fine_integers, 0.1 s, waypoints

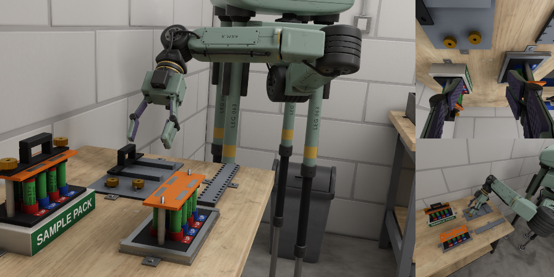R 593 -413 926, 62 -26 -74, 38 92 0, 66. Base. Camera 1518 -432 1165, -96 15 -25, 14 99 6
59298,-41308,92575,4657,23652,-1853,6609,0,0,0

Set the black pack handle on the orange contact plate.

50363,-43634,92017,4634,23675,-1699,6611,6,-66,-6
